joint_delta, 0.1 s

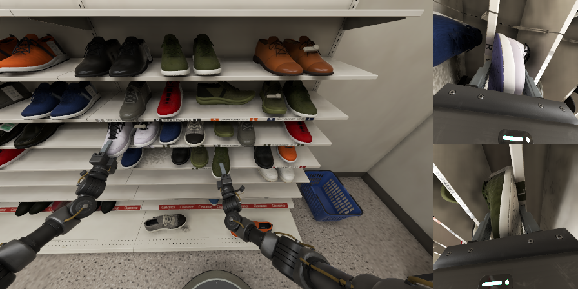R joints 22 0 -59 57 44 10 -62, 649 -26 729, 97 22 13, 12 3 -99, 55. L joints 14 52 -35 87 31 -3 -37, 654 508 887, 99 4 14, -14 -1 99, 59. Torso joints 672. Base. Head 0 42. Camera 134 1 1374, 74 0 -67, 0 -100 0

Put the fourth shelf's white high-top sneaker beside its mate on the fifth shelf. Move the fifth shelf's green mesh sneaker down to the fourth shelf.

R510492506477495510508490 L546485475456492509506490 B500500500 E500500
